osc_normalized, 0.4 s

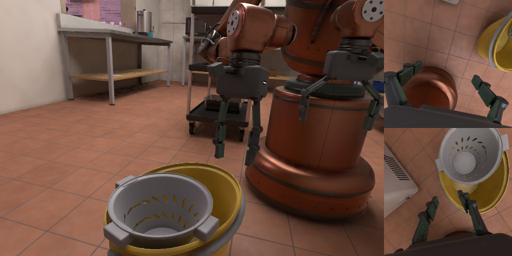R 600 -299 390, 19 2 -98, -36 -93 -9, 60. L 427 -65 434, 0 0 -100, 0 -100 0, 138. Camera 1070 -278 591, -92 -24 -31, -27 96 5

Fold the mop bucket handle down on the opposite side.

done
